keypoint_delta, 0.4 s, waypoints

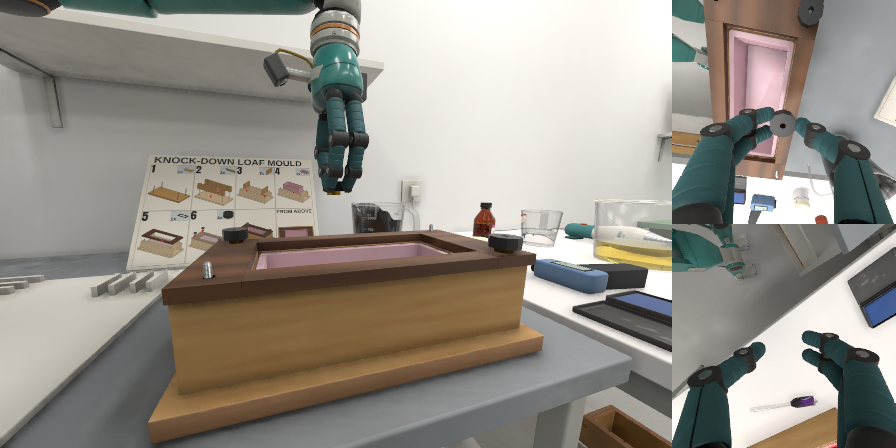R 383 -15 29, 1 100 1, 33 -1 95, 40, tips 0 -29 145, 12 28 146, -12 28 147. L -3 -14 298, -1 100 -1, -36 0 93, 22, tips 0 20 145, 12 -18 146, -12 -20 146. Base. Head 7 9. Camera 174, 0 15 99, 100 0 0

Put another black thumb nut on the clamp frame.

R500500500498501496501501505t500500500i500500500m500500500 L595510534495500476509501525t500493498i500506498m500506499 B500500500 E499500
